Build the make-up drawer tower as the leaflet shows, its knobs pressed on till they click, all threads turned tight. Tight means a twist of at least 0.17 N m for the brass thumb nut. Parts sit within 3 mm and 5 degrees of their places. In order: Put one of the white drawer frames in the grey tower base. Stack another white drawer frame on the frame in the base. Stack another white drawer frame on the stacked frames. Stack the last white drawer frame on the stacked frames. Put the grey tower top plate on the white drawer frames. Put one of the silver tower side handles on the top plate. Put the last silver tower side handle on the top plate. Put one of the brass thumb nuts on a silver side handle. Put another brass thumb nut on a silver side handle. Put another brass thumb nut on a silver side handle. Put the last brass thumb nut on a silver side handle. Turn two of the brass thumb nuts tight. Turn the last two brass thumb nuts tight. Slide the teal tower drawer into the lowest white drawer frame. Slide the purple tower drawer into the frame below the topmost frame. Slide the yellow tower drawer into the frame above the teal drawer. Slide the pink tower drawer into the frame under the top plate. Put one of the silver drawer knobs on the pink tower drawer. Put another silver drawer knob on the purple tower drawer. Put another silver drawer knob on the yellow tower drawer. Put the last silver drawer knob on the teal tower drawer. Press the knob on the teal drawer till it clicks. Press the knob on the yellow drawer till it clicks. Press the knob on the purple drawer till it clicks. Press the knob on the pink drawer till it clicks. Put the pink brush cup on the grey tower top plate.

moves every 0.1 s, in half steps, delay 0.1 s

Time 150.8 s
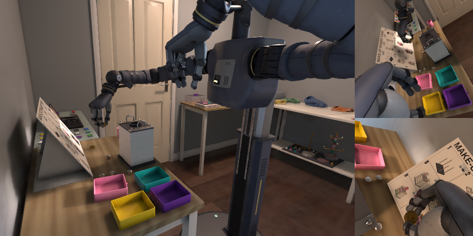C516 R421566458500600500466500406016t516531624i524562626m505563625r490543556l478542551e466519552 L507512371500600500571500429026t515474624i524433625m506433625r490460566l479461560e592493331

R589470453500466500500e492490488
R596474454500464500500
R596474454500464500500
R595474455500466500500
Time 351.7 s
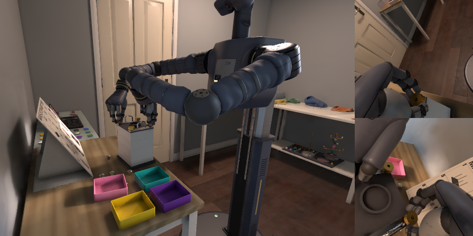C516 R438564462500600499476499403021t510528624i524563625m506565626r490541557l478542551e468508561 L473563454500600500476500403020t522471624i523435625m505436625r490459556l478459552e518528375

Rt500497500 Lt499503500
Rt500499500 Lm500498500r500500501
Rt501500500i500502500r500500503l501498502 Lt496501500i500499500m500498500r500500503l501502502
Rt503499500i499503500r500499504l501498503 Lt495501500m501498500r500501503l501502505
R500500500502490501500l501498506 L500500500500488500500t495501500r500501507l501501505
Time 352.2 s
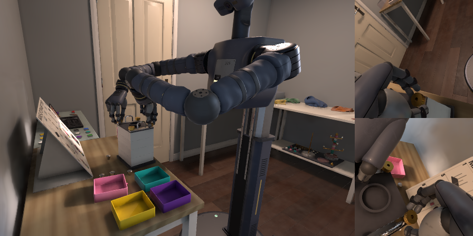C516 R438564462500600500476500403027t511525624i524566625m506569626r490541557l478541552e468508561 L473563454500600500476500403027t521474624i523432625m506432625r490459558l478459552e518528375

R500500500502460501500t503499501r500499506 L500500500500460500500i500499500l500500503
R500498500500436500500 L501500498500436500500t498501500l500500502
R501498498498426499500r500500504l500500502 L501500496500426500500r500500502l500500502
R501500498500424500500l500500502 L500500497500424500500r500500502
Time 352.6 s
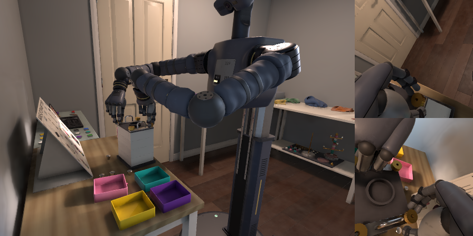C516 R438564462500600500501500400030t514524624i523569625m506569626r490540564l479539557e467509558 L473564454500600500501500400029t516475624i523431625m506431625r490460564l478461557e521529371

R500500500500422500500 L501500498500424500500l500500502
R500500500500434500500r500500501e479504453 L502500501501434498500
R500500500499464502500 L502498501503462500500
R500500500499488502500 Ll501500500
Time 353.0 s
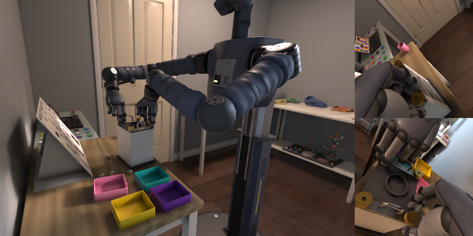C516 R438564462501600500552499414030t515524625i523569625m506569626r490540566l479539559e462512548 L473564453500600500552500414030t515476624i523431625m506431625r490460566l478461559e526531366

R502500501500498500500
hold
Rt500503499i500501500m500499499
Rt501507499i500499500m500497499r500500499l500500499 L498500499t500493499i500503500m500503500r500500499l500500499
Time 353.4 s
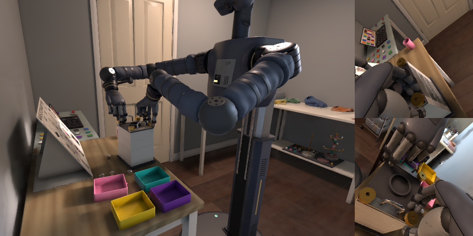C516 R438564462500600499556499417030t515524625i523569625m506569626r490540566l479539559e462512547 L473563453500600501556501417030t515476624i523431625m506431625r490460566l479461559e526531365

Rt500502500i500501501m500499500r500501500l501500500 Lt500499500i501500500m500500501r499500500l500500501
Rt500505499i500498500m500498500r500500499 L500500500t500492498i500504499m500504499r500500499l500500499
Rt501509498i500495499m500496499r500500497l500500498 Lt500500501i500501500m500501500r500500501l500500501
Rt501516495i499491497m500492497r500500497l500500497 Lt500494499i499504499m500503499r500500499l500500499
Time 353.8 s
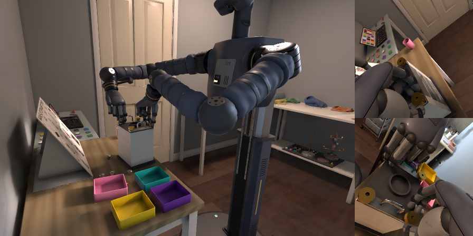C516 R438564462500600500556500417025t515528624i523569626m506567625r490540566l479539559e462512547 L473563453500600501556500417025t515472624i524432625m506433625r490460566l479461559e526531365

Rt502519494i499491498m500491497r500500497 Lt501487497i499506499m500505498r500500497l500500497
Rr500500497l501501498 Lt502481494i499509498m499508497l501500497
R502498497500502500500m500491497l501501498 L502500501500502500500r500500497
R501498498500522500500t501518494i499494498r500500497l501501498 L500500503500522500500t502482494i499509497m500507498r500500497l501499498
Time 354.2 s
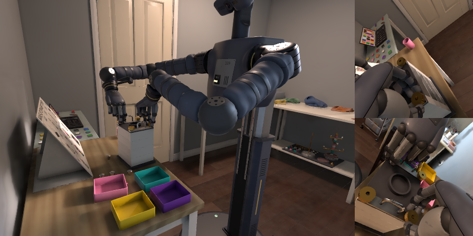C516 R438564462500600500556500417017t515531623i523563624m506564624r490540562l479539556e462512547 L473564453500600500556500417018t515469624i523436625m506437623r490460563l479461557e526531365

R501498498500546500500r500500497l500500498 L500498503500546500500t502482494i499510497l501499498
R500498500500562500500t502519494l500500498 L500498503500562500500r500500497l500500498
R498498499500566500500 L502500504500566500500r500500497l500500498
R498498499499566502500t506519494i499496499r500501498l500501498 L503500502500566500500t498482494m500504499l500500498
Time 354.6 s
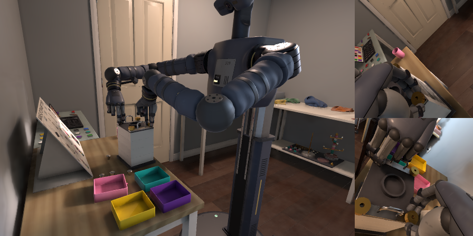C516 R438564462500600500531500405017t512531623i523562624m507564625r490540559l479540553e465511553 L473564453500600500531500405016t518469624i524436625m506439623r490460560l479460555e524529367

R498498499499564502500e515478532 L503498502500564500500
R498498499499544502500t509519494m499490496 L503498502500544500500t495482494r500499498l500499498
Rt508516495m499492497r500501499l500501499 L503500502500520500500
R501498498500504500500t509518494i499494498m499491496 Lt491482494
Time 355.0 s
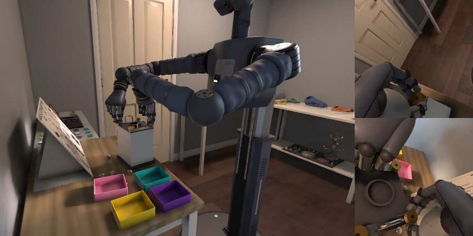C516 R438564462500600500490500400017t511532623i523563624m506564625r490541557l478541552e468508559 L473564453500600500490500400016t522469624i523436625m506440624r490460558l479460552e520527372

Rr499502499 Lr499499499l500499499
Rt508516495m500493497 Lt493485495i499508498m500502499
Rt503507498i499498499m500497499r499500500 Lt496494498i500503499m500501499r500499500
Rt499500500i500501500m500501500r501499500 Lt500501500i500499500m500499500r501501501l500501501
Rt499498500i500502500m500502500 Lt500502500i500498500m500498500
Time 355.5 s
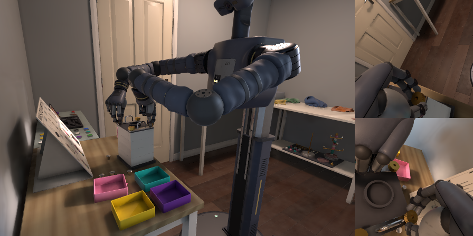C516 R438564462500600500488500401017t512531624i524563624m506564624r490542556l478542551e468508560 L473564453500600500488500401016t522469624i523436625m505440624r490459556l478458551e519527372

Rt500497500i500503500m500503500 Lt500503500i500497500m500496500
R500500500i500503500m500503500 Lt499503500i500497500
Rt501498500 L501500498i500499500m500498500
Rt501497500r500499502l500499501 Lt499501500m500497500
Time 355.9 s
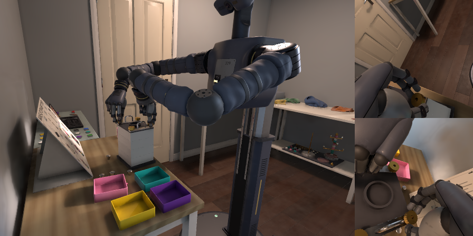C516 R438563462500600500488500401024t512528624i524567624m506567625r491542556l478542551e468508560 L473563454500600500488500401024t522473624i524432625m505436623r491460557l478459552e519527373

R500500500500498500500t502497501i500501501m500501501r499499506l501498505 L498500499500498500500t496501500i500499500m501496501r499500503l500500503
R502500501500474500500t502498501i500501501r499499505l500498504 L500500500500472500500t495502500m501496501r499501504l501501503
R502500501500440500500t502499501i500501501l501498506 L501500498500438500500t495502500r499500506
R500500500500418500500i500501500r500500502 L502500497500418500500t497501501m500498501r500500505l501502503
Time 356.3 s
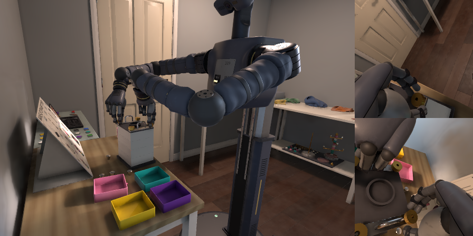C516 R438564462500600500501500400029t513525624i524568625m506569626r490540561l478540555e467508559 L473564454500600500502500400028t518475624i524432625m506432624r490461561l478460554e520528371

R500500497500408500500i500501500r500500502l501500504 L501500496500408500500t498501501l501502503
R501500498500424500500r500500502l500500502 L500498497502426501500r500500502
R500500500500460500500r500500502 L500498500502462501500t499500500r500499502l500500502
Rr500500502
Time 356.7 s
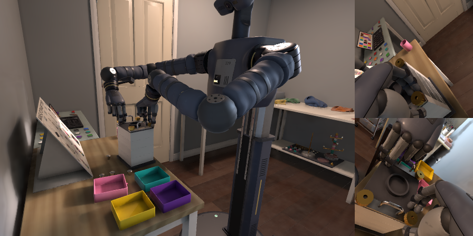C516 R438564462500600500555499416029t514525625i524569625m506569626r490540564l479539559e462512548 L473563453500600500554500416030t516476625i524431625m506431625r490460565l479462558e525529365

Rr500500502 L500500503
Ll500499501
hold
hold
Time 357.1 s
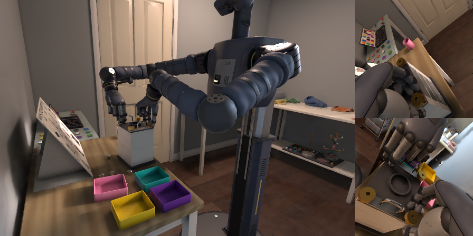C516 R438564462500600500556500417029t514525625i524569625m506569626r490540566l479539559e462512547 L473563453500600500556500417029t515476625i524431625m506431625r490460566l479461559e526530365

L501500498
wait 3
R501500498t501502499m500499499 Lt500498500i500501501m500502500
Rt501506499i500496500m500495499 Lt500495499i500501500r500500499
R501500498m500495500 L500500500t500496500i500502500m500503500r500501500
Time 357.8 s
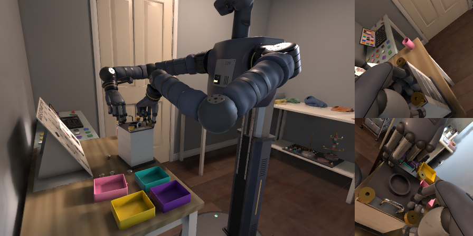C516 R438564462500600500556500417028t515526624i524569625m506568625r490540566l479539559e462512547 L473564453500600500555500417028t515475625i524432625m506432625r490460566l479461559e526530365

Rt500504500i500495500 Lt500495500i500505500m500505500
Rt500498500i500495500m500496500
Ri500495500m501500500 Lt500499500i500504500m500505500
Rt501507498i499498499m500497498 Lt500496499i500502499m500501499r500499500
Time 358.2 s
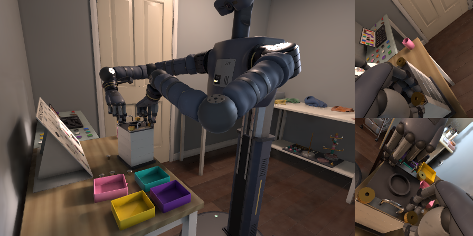C516 R438564462500600500556500417021t515528624i524563625m506564626r490540566l479539559e462512547 L473564453500600500555500417020t515471625i524435626m506436625r490460566l479461559e526530365

Rt501513497i499497498m500495497r500500497l501500497 Lt501488496i499505498m500504498r500499498l500500498
Rt501510498i499498499m500496498 Lt502480493i499509497m500508496r500500497l501500497
R500498500500506500500t500510498i499496499m500495499r500500497 L500500500500504500500t502479493i498510497m500509496r500500497
R500498500500530500500t501512497i499495499m500494498r500500497l501501497 L500498500500530500500i498511497r500500497l501499497
R500498500500558500500t501513496i499494498e518484545 L502498501500558500500r500500497
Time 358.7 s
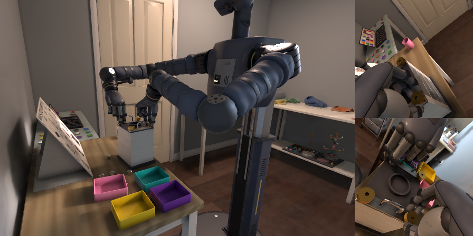C516 R438564462500600500554500416018t515530624i523563625m507563625r490540563l479539557e462512547 L473564453500600500555500416017t515469624i524436625m506438624r490460564l479461557e526530365

R500500500500574500500t502515496i499494498m499492497r500500497 L502500504500574500500t501488497i499509498m500505499r500500497l500500498
R500500500499576502500t504517495i499493498m499490497r500501497l500500498 L503500502500578500500t499487496i499510497r500500497l500500498
R499498502499576502500t506518495i499492498m499489496l500500498 L502498501500578500500t497484495m500505498l500500498
R497498500500572500500t508520494m499487495r500501497l500500498 L502500501501572498500t496482494i499510497m500507497r500499497l500499498
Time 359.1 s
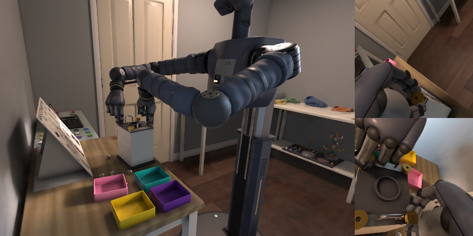C516 R438564462500600500510500401017t511530624i524561624m506564625r490540559l479540554e466509557 L473564453499600500510500401016t519469624i523436625m506439625r490460560l479460554e522527368

R497500500500548500500i498491497l500501498 L502500501501546498500t494481493i499511496l500499498
Rt508519494r499501498 L503498500500518500500t492481493
Rt509519494 L500498500499504502500t491481493i499509497r499499498l500499499
L500500500
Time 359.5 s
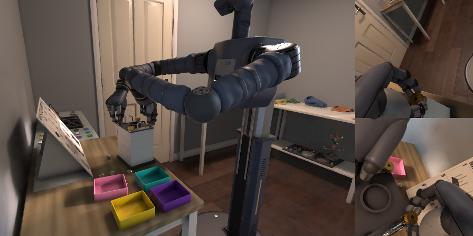C516 R438564462500600500476500403016t510531624i524561625m506563625r490541557l479541551e468507560 L473564453500600501476501403015t522468624i524438625m506438625r490459557l479459552e518526374

Rt510519494i498492497r500502499l500501500
Lt490481493i499508498r500498499
L499500502
Rt511519494m500489495
Lt489481493i499507498
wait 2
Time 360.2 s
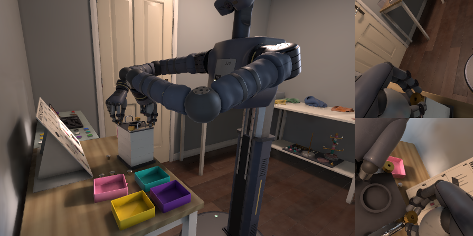C516 R438564462500600500476500403016t512531624i524561625m507563625r490543556l478542551e468507560 L474564453500600500476500403015t520468624i524438625m506438625r490457556l478458551e518526374

Rt506510498i499496499m499494498 Lt494491497i499504499m500504498
Rt499500500i500499500m500499500 L498500503t501500500i499500500m500501500
Rt500499500i500502500m500501500 Lt500501500i500498500m500499500
Rt500498500i500503500m500503500 Lt499502500i500497500m500497500
Rt501497500i500504500m500504500 Lt498503500i501496500m500495500
R500500500t502495500i500505500m500504500r500499502l500499501 Lt497504500i500496500m500495500r500501502l500501501
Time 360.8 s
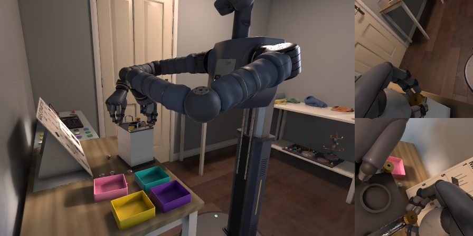C516 R438564462500600500476500403021t511529624i525564625m506565626r490543556l478542551e468507560 L473564454500600500476500403019t522471624i524436625m506437625r490457556l478458551e517526374

Rt502496500i499505500r500496503l500500503 Lt495504500i500496500r500503503l500501504
Rt502498500i499503500r500499505l500499503 Lt495503500m500498500r500501505l500501503
Rt502499500r500499504l501498506 Lr500501503l501501505
Rr500501505 Lr500499505l500500503
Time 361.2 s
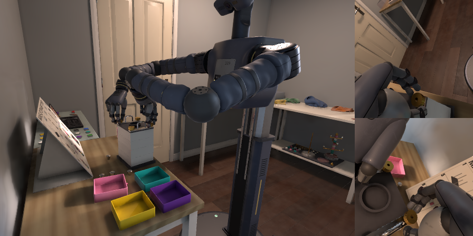C516 R438564462500600500476500403030t513525624i524569625m506569626r490540559l478541553e468507560 L473564454500600500476500403029t517475624i524431625m506432625r490459559l478460554e517526374

R502500501500484500500r500499505l500500503 L501500498500484500500t499500500r500501505l500500503
R502500501500454500500r500499504l500500502 L501500498500454500500r500501505l500500502
R500500500500432500500r500500502 L500500497500432500500
R500498497500424500500r500500501 L500500497500424500500
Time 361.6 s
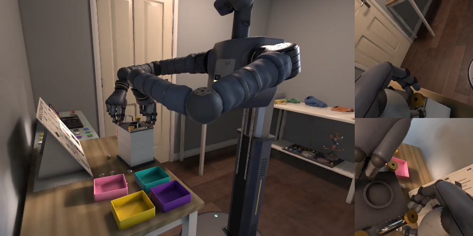C516 R438564462500600500490500400030t515524624i524569625m506569626r490540565l478540558e468508559 L473564454500600500490500400030t515476624i524431625m506431625r490460565l478460558e519527372

R500500497500424500500l501500501 L501500498500424500500l501501501
R500500500500424500500e476510447 L502500501500424500500
R500500500498440499500 L502498501503440500500
R500498500500470500500 L500498500503470500500
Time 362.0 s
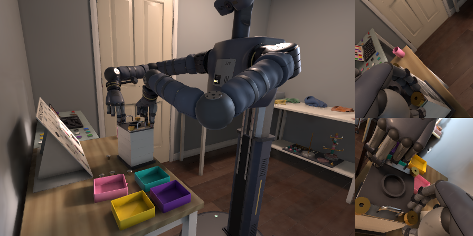C516 R438564462500600500544500410030t515524624i524569625m506569626r490540566l479539559e463511550 L473564453500600499544499410030t515476624i524431625m506431625r490460566l479461559e525528365

R500500500500492500500 L500500500500492500500
L500500500
hold
Rt501502500m500498499 Lt500497499i499500500
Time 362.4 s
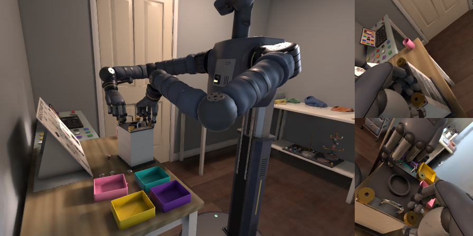C516 R438563462501600500556499417030t515524624i524569625m506569626r490540566l479539560e462511547 L473563453500600500556500417030t515476624i524431625m506431625r490460566l479461559e525528365

Rt501508498i500497499m500495498r500500499l500500499 Lt500491498i499503499m500503499r500500498l500500499
Rt500502500i500499500m500498499r499500500l500499500 Lt500497499i500501500m500501500r500500499l500500501
Rt501508499i500496500m500496499r500500498l500500499 Lt500492498i500504499m500504499r500500498l500500499
Rt501513497i499494499m500494498r500500497l500500497 L500500500t501486496i499506499m500506498r500500497l501500497
